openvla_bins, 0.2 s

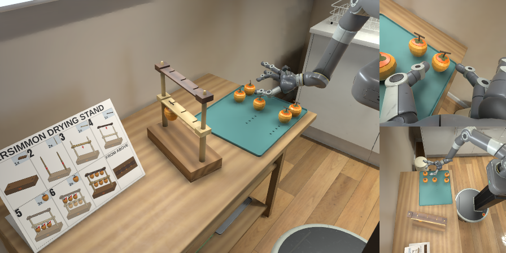R 349 -204 1580, -89 7 44, 22 -78 58, 63, tips 0 -44 176, 30 124 157, 0 42 178, -30 125 157. Camera 1622, 1 -81 -58

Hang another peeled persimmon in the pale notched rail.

128 129 130 128 128 128 106 128 128 128 128 128 128 128 128 128 128 128 128
